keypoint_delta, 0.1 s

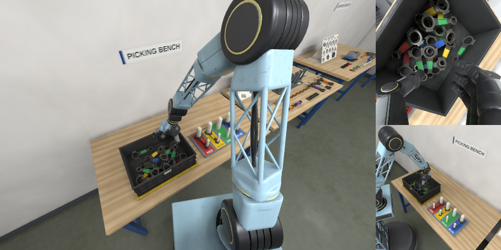R -137 702 516, -32 95 -2, -86 -27 44, 64, tips 0 -45 176, 30 43 178, 0 43 178, -30 43 178. Base. Camera 1669, 0 73 68, 100 0 0

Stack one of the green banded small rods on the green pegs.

R500504498504502499496499503t500500500i500500500m500501500r500501500 B500500500
